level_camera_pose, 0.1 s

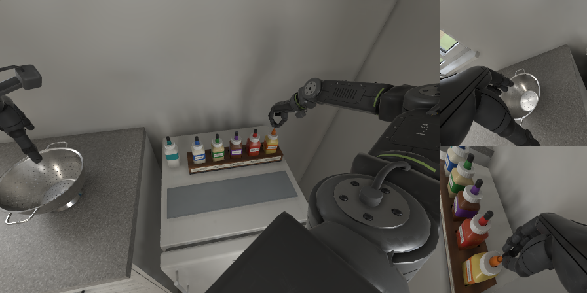R 218 501 584, 0 100 0, -77 0 64, 5, tips 12 29 104, 20 45 105, 5 48 105, -9 36 47, -18 35 43. L -329 242 239, 0 100 0, 67 0 -75, 81, tips 13 10 103, 18 -89 104, 3 -90 105, -11 -90 102, -24 -88 86. Base. Head -42 47. Camera 690, 0 73 68, 100 0 0
R554625396500600500423500564005t500500500i500500500m500500500r500500500l500500500 L418561310500600500567500425081t500500500i500500500m500500500r500500500l500500500 B500500500 E500500

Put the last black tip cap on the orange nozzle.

R554627396500600500423500564000t500506498i499497499m500496498r500500499l501499501 E500499
